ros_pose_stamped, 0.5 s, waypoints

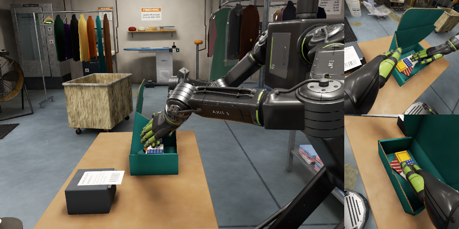R 447 -66 57, -31 7 -95, 75 63 -20, 30, tips 55 104 75, 27 143 96, 4 154 102, -18 144 98, -40 123 85. L 457 153 163, -39 -63 -67, -92 35 20, 30, tips 55 -104 75, 24 -144 96, 4 -153 102, -17 -145 97, -40 -123 85. Base. Camera 467 974 458, 0 -96 -28, -100 1 -2
right_pose: {position: {x: 0.4466, y: -0.0659, z: 0.0572}, orientation: {x: -0.427, y: -0.890, z: 0.038, w: 0.156}}
right_gripper: {position: 0.0300}
right_thumb: {thumb_x: 0.0554, thumb_y: 0.1036, thumb_z: 0.0745}
right_index: {index_x: 0.0266, index_y: 0.1435, index_z: 0.0965}
right_middle: {middle_x: 0.0043, middle_y: 0.1537, middle_z: 0.1017}
right_ring: {ring_x: -0.0180, ring_y: 0.1442, ring_z: 0.0980}
right_little: {little_x: -0.0396, little_y: 0.1231, little_z: 0.0849}
left_pose: {position: {x: 0.4568, y: 0.1532, z: 0.1631}, orientation: {x: 0.550, y: -0.731, z: 0.148, w: 0.376}}
left_gripper: {position: 0.0299}
left_thumb: {thumb_x: 0.0551, thumb_y: -0.1037, thumb_z: 0.0745}
left_index: {index_x: 0.0240, index_y: -0.1441, index_z: 0.0964}
left_middle: {middle_x: 0.0042, middle_y: -0.1532, middle_z: 0.1020}
left_ring: {ring_x: -0.0172, ring_y: -0.1453, ring_z: 0.0971}
left_little: {little_x: -0.0398, little_y: -0.1231, little_z: 0.0848}
base: {forward: 0.0000, left: 0.0000, turn_left: 0.000}

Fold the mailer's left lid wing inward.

right_pose: {position: {x: 0.4431, y: -0.0690, z: 0.0488}, orientation: {x: -0.429, y: -0.884, z: 0.062, w: 0.175}}
right_gripper: {position: 0.0266}
right_thumb: {thumb_x: 0.0559, thumb_y: 0.1034, thumb_z: 0.0745}
right_index: {index_x: 0.0265, index_y: 0.1441, index_z: 0.0961}
right_middle: {middle_x: 0.0006, middle_y: 0.1467, middle_z: 0.1086}
right_ring: {ring_x: -0.0200, ring_y: 0.1425, ring_z: 0.1006}
right_little: {little_x: -0.0398, little_y: 0.1233, little_z: 0.0842}
left_pose: {position: {x: 0.4579, y: 0.1283, z: 0.1668}, orientation: {x: 0.546, y: -0.734, z: 0.146, w: 0.377}}
left_gripper: {position: 0.0307}
left_thumb: {thumb_x: 0.0557, thumb_y: -0.1038, thumb_z: 0.0746}
left_index: {index_x: 0.0306, index_y: -0.1467, index_z: 0.0907}
left_middle: {middle_x: 0.0042, middle_y: -0.1530, middle_z: 0.1021}
left_ring: {ring_x: -0.0172, ring_y: -0.1445, ring_z: 0.0979}
left_little: {little_x: -0.0398, little_y: -0.1231, little_z: 0.0847}
base: {forward: -0.0002, left: -0.0001, turn_left: 0.000}
